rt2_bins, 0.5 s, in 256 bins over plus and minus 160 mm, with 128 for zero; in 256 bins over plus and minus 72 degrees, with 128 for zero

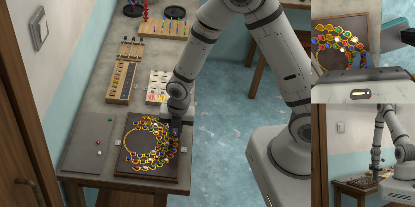R 373 -212 53, 0 0 -100, -96 27 0, 16. Base. Camera 597 565 995, -14 -70 -70, -99 16 3

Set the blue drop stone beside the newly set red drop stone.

0 128 128 119 128 128 128 255 128 128 128
